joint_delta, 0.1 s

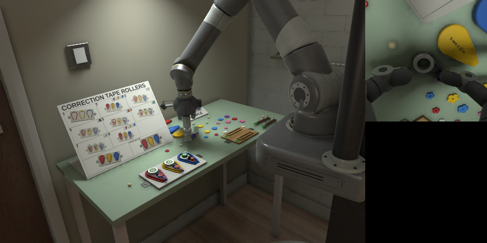R joints 24 36 28 113 -47 42 66, 574 -32 36, 6 -8 -99, 66 -74 10, 38, tips 0 -32 158, 30 125 157, 0 30 160, -30 125 157. Torso joints 674. Base. Camera -177 801 569, 63 -67 -39, -75 -66 -7

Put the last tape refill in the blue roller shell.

R488506488500494489524500t500499500i500500500m500500500r500501500 B500500500
